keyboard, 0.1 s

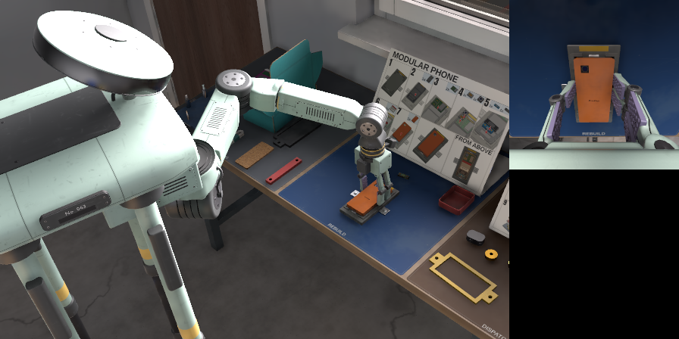R 166 1279 1303, 1 100 0, 67 -1 -74, 58. Base. Camera 1315, -9 66 74, 99 13 0

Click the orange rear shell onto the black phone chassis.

> z15
